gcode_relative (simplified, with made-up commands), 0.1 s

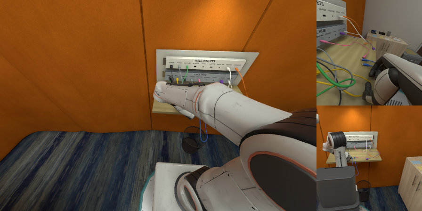R 477 2 879, 37 -10 -92, -18 -98 3, 9, tips 24 45 154, 25 89 157, 9 61 105, -14 57 94, -31 56 82. Base. Camera 19 162 1418, 67 4 -74, 7 -100 0

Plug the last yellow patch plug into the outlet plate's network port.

G91 G1 X0.0 Y0.0 Z0.0 A0.0 B0.0 C0.0 S8.6
